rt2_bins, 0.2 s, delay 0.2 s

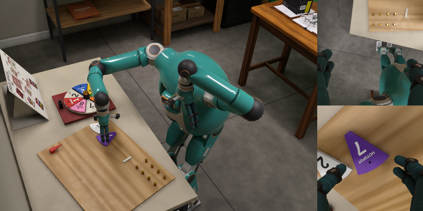R 488 -107 67, 0 -2 -100, 47 88 -1, 85, tips 0 -52 145, 12 50 147, -12 50 147. L 330 291 411, 0 0 -100, 0 -100 0, 126, tips 0 75 145, 12 -74 147, -12 -74 147. Base. Camera 1095 1066 1426, -47 -58 -67, -79 61 3

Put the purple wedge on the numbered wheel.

0 127 128 125 130 128 128 82 128 128 128 128 128 128 128 128 128 128 128 128 128 128 128 0 128 128 128 128 128 128 128 128 128 128 128 128
